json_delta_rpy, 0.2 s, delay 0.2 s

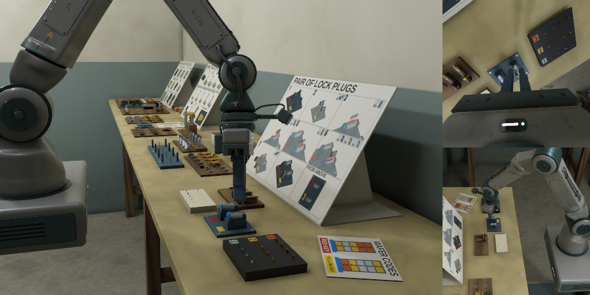R 453 -203 68, -5 -22 -97, -40 -89 22, 12. Camera 205 -948 331, 27 94 -22, 96 -27 0

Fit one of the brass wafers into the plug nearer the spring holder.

{"arm": {"position": {"x": -0.3, "y": -17.9, "z": -0.1}, "rotation": {"roll": 1.4, "pitch": -1.1, "yaw": -8.1}}}
